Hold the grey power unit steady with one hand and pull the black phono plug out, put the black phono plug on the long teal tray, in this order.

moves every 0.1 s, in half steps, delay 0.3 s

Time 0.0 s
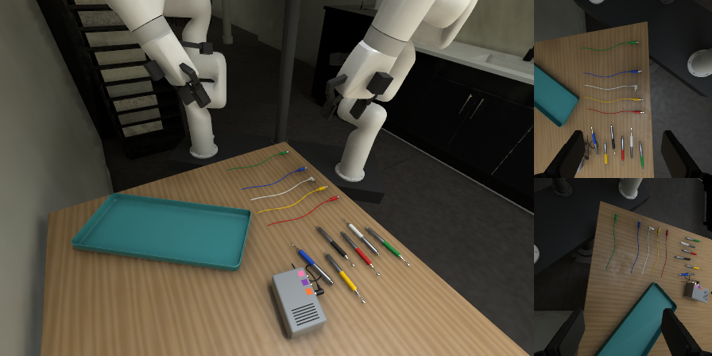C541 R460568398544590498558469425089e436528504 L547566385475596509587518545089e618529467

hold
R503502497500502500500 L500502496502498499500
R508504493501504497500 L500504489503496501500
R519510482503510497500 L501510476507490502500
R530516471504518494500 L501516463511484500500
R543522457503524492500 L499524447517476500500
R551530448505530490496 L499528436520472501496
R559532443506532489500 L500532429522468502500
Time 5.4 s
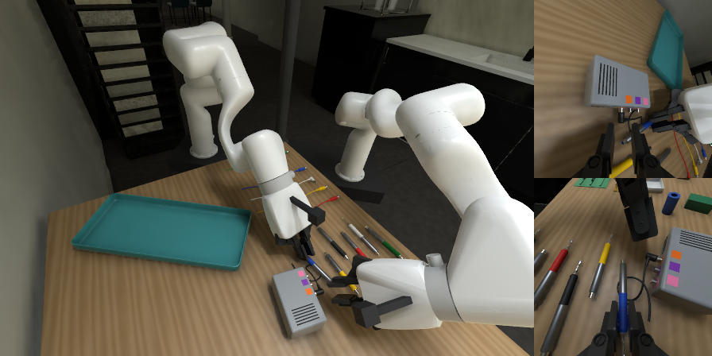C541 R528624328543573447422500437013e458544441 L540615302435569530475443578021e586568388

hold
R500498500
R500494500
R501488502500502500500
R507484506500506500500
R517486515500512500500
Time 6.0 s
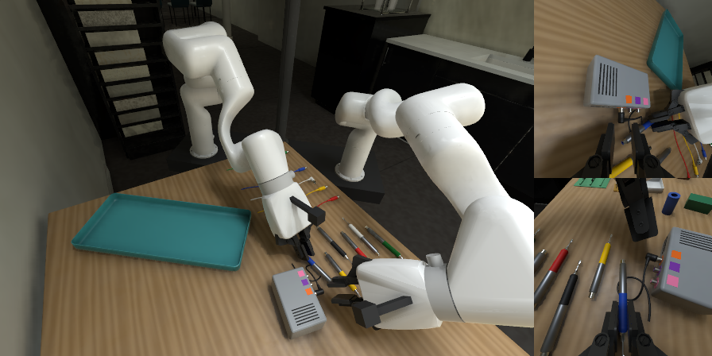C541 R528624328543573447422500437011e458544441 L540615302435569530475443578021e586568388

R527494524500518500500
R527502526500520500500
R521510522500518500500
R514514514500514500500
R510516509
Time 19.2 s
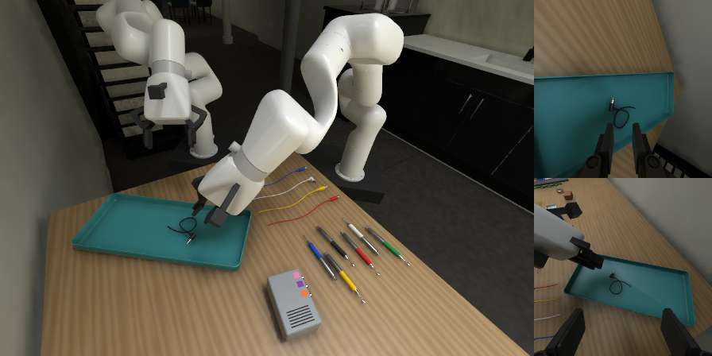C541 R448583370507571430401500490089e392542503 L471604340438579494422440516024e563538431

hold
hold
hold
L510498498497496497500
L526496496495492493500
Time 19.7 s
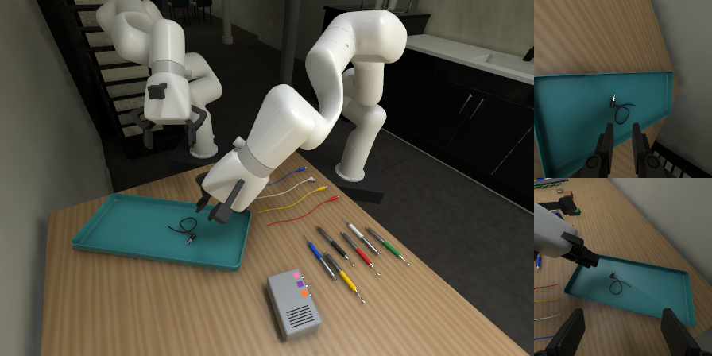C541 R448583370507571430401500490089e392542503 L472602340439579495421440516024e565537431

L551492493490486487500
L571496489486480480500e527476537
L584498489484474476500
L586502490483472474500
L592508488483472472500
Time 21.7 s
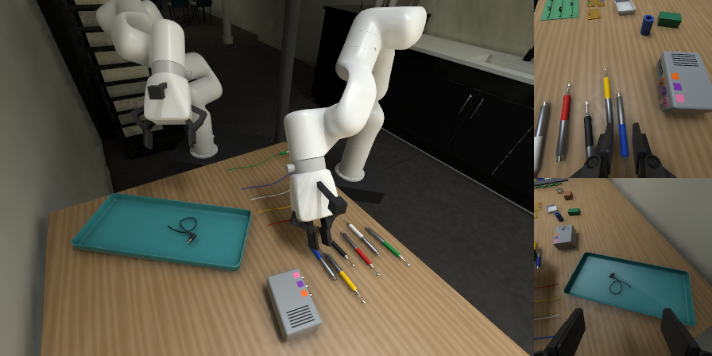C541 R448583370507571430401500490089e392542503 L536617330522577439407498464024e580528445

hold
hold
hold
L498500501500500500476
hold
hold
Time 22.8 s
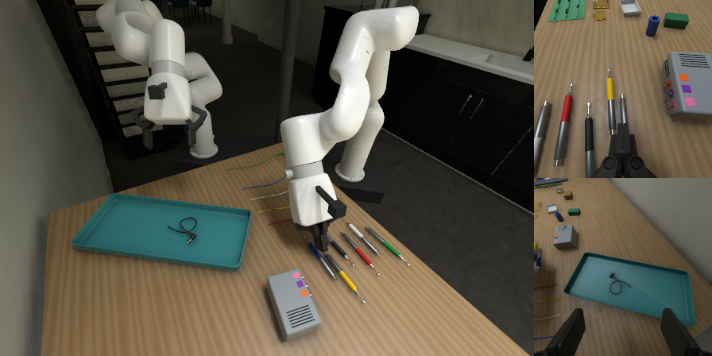C541 R448583370507571430401500490089e392542503 L537619330525575439407500462000e575529445

L500516500
L500516500
L500512500
L499506498
L495506498
L491506495
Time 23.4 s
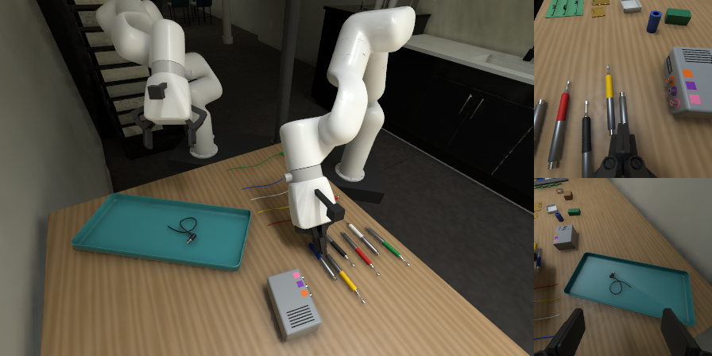C541 R448583370507571430401500490089e392542503 L537621330525575439407499462000e573530445

L489508494
L487506494
L489506494
L491506495
L494506496
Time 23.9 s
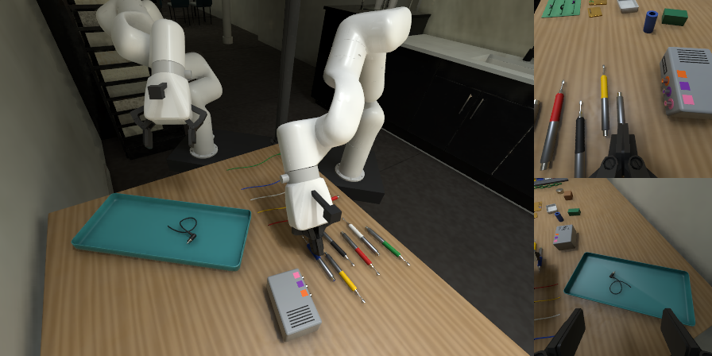C541 R448583370507571430401500490089e392542503 L535621329524575439407499462000e571531445

L500502500
L503494501
L503484501
L498464501500500500540
L496444506500500500540
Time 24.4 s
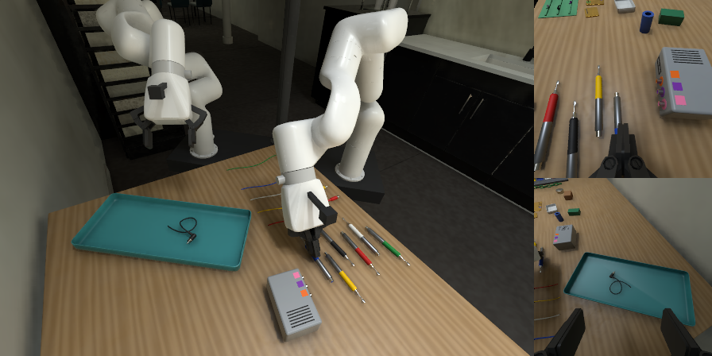C541 R448583370507571430401500490089e393542503 L533621328525575439407500462000e569532444

L491426514500500500540
L491418525500500500540
L486414531500500500540
L488416535502498499540
L487430533501498497528
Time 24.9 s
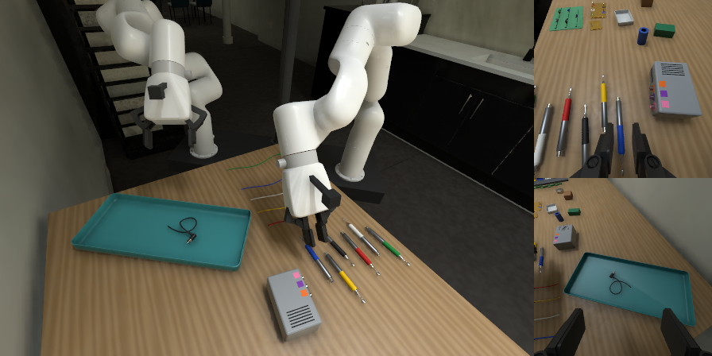C541 R448583370507571430401500490089e392542503 L532609330524575439407499463033e577529445

L489448526
L493472516
L497486508
hold
hold
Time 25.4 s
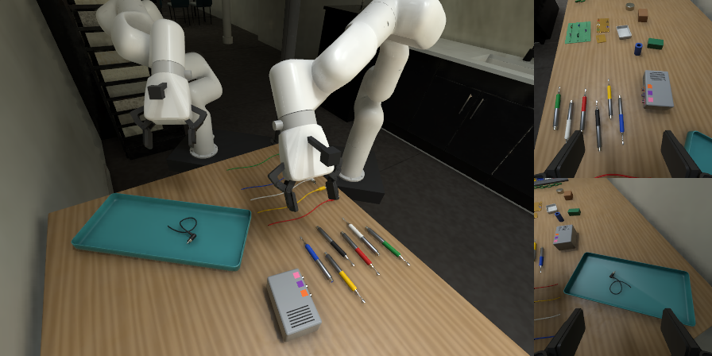C541 R448583370507571430401500490089e392542503 L529592337524575439407499462089e592526444

hold
hold
hold
hold
hold
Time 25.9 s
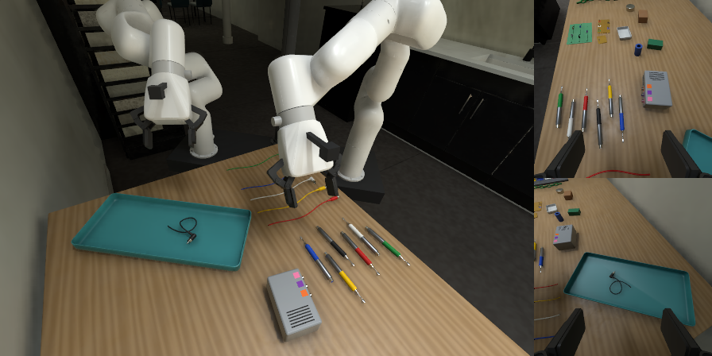C541 R448583370507571430401500490089e392542503 L529591338525575439408500462089e593526444

hold
hold
hold
hold
hold
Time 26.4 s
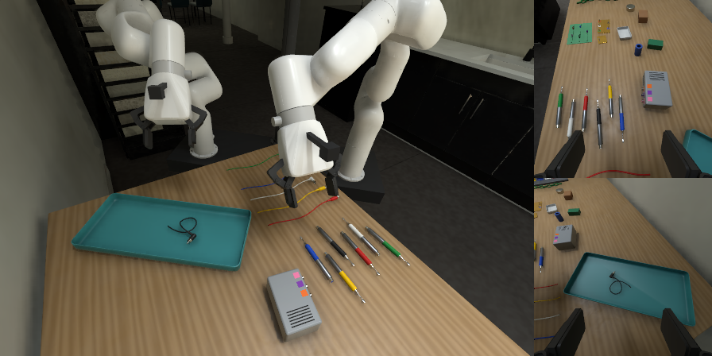C541 R448583370507571430401500490089e392542503 L529591338525575439408500462089e592526444

done
